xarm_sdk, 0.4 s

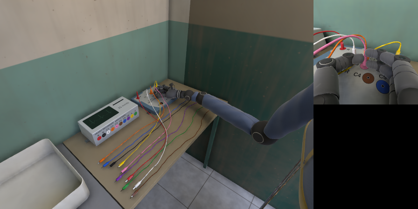R 986 -436 63, 98 16 -14, 16 -99 -1, 2, tips 0 -15 159, 15 7 161, -15 12 161. Base. Camera 309 452 778, 48 -64 -60, -81 -59 -2
arm.set_servo_cartesian([985.8, -435.9, 62.7, -177.1, -82.1, 6.2])
arm.set_gripper_position(11)
arm.move_thumb(0.0, -15.0, 159.1)
arm.move_index(15.2, 7.4, 161.4)
arm.move_middle(-15.2, 11.5, 160.8)
base.move(0.0, 0.0, 0.0)

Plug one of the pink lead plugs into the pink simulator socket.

arm.set_servo_cartesian([986.3, -435.4, 51.8, -176.3, -82.1, 5.4])
arm.set_gripper_position(0)
arm.move_thumb(0.0, 6.7, 143.9)
arm.move_index(15.2, -9.9, 149.4)
arm.move_middle(-15.2, -8.6, 148.7)
base.move(-0.1, 0.2, 0.0)
